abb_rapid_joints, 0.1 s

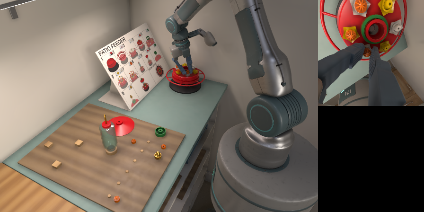R joints 32 31 101 -18 55 -151, 444 -336 112, -22 -17 -96, -73 -63 28, 16. Torso joints 180. Base. Camera 64 645 694, 39 -69 -61, -88 -48 -1
MoveAbsJ [32.2,31.2,100.5,-18.3,55.4,-151.3], vmax, fine, tool0;
g_MoveTo 15.9;
Set_torso [179.8];
Set_base [0.0,0.0,0.0];

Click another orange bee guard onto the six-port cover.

MoveAbsJ [32.2,31.3,100.8,-18.4,55.0,-151.2], vmax, fine, tool0;
g_MoveTo 14.3;
Set_base [0.1,0.0,0.0];
